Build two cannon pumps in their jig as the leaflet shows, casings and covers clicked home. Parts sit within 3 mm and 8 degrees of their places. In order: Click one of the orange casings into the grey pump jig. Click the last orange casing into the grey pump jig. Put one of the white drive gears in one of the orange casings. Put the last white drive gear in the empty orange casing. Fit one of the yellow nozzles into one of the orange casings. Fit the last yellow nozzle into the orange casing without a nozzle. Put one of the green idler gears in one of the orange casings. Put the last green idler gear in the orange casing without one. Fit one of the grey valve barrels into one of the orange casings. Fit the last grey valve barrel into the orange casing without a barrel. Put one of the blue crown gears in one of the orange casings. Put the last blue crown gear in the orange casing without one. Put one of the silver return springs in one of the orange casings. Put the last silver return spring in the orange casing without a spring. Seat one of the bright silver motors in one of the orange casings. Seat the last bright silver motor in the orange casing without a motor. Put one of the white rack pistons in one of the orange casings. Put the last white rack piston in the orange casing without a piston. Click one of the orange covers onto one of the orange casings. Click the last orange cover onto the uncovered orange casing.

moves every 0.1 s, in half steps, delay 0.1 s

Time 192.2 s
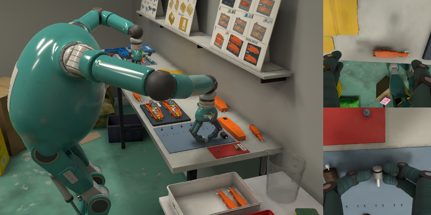C523 R539666548500600501405500469018t500482629i512517631m488517631e496587489 L466639681500600500530500405126t500575645i512426647m488426647e410568729

Rt500505500m500495500
R500500498t500503500i500495500m500495500
Rt500500499i500499499m500499499
Rt500502498i500498499m500497498
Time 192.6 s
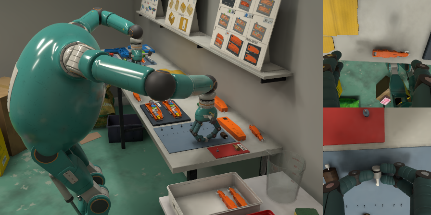C523 R539666548500600501405500469010t500485630i512512631m488512632e496587489 L466639681500600500530500405126t500575645i512426647m488426647e410568729

Ri500498498
Rt500504498i500497499
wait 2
R500494500
R500486502
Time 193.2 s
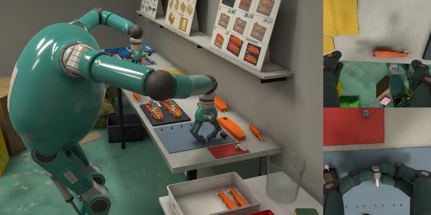C523 R539666547500600501405500469010t500485630i512512631m488512631e496587489 L466639681500600500530500405126t500575645i512426647m488426647e410568729

R498474504
R495466512
R484468541
R472476568498500498500e522496533
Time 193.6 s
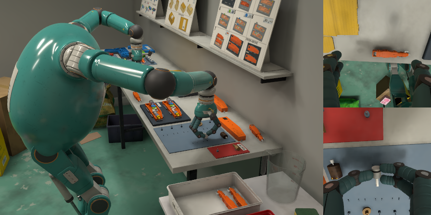C523 R538661549500600501405500469010t500485630i512512631m488512631e496585489 L466639681500600500530500405126t500575645i512426647m488426647e410568729

R463480588e529502546
R459480594498498500500e533506556
R457484597498498500500
R458484599
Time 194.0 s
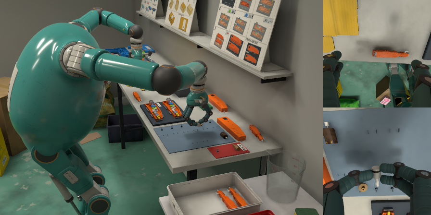C523 R531656566501600499405500468010t500485630i512512631m488512631e502585498 L466639681500600500530500405126t500575645i512426647m488426647e410568729

R458484599498500500500
R456488599498500500500
R456490599498500498500
R457494597496500498500
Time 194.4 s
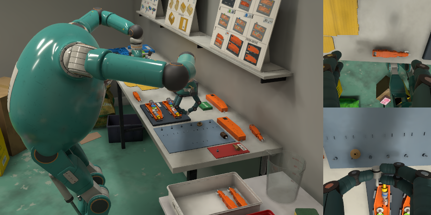C523 R521653588501600498405500468010t500485630i512512631m488512631e509588515 L466639681500600500530500405126t500575645i512426647m488426647e410568729

R457500597
R457506593498500500500e506506596
R464518576498502498500
R471528560498502498500
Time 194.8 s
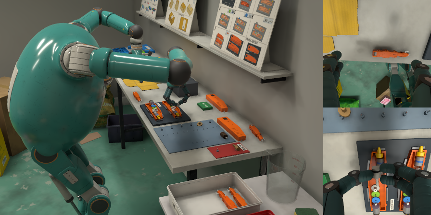C523 R512653608502600495405500468010t500485630i512512631m488512631e512590536 L466639681500600500530500405126t500575645i512426647m488426647e410568729

R482532535
R493528514500500500500
R498518502
hold
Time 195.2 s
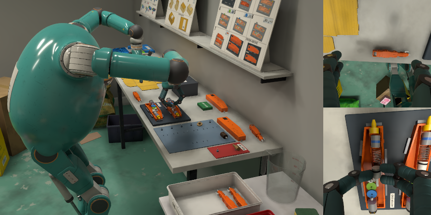C523 R508659617502600494405500469010t500485630i512512631m488512631e510594546 L466639681500600500530500405126t500575645i512426647m488426647e410568729

hold
hold
R502504496498500500500
R502508494
R502510496498500500500
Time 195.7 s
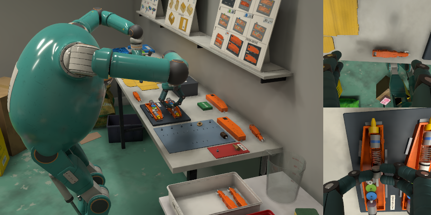C523 R508660617502600493405500469010t500485630i512512631m488512631e510594546 L466639681500600500530500405126t500575645i512426647m488426647e410568729

R500508498
R498504502
R498502504
R500502502502500500500
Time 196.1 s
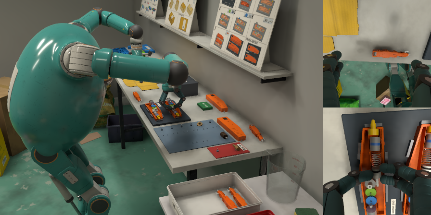C523 R508662616502600492405500469010t500485630i512512631m488512631e510595546 L466639681500600500530500405126t500575645i512426647m488426647e410568729

R500502500504500500500
R500502500508500502500
R502502498510500503500
R502502498508500504500
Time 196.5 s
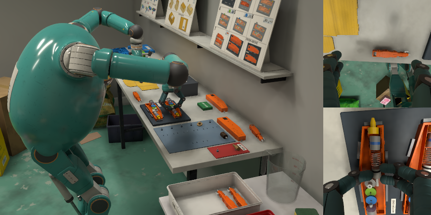C523 R508662616502600496405500469010t500485630i512512631m488512631e510596544 L466639681500600500530500405126t500575645i512426647m488426647e410568729

R500502500
hold
hold
Rt500503498m500498499
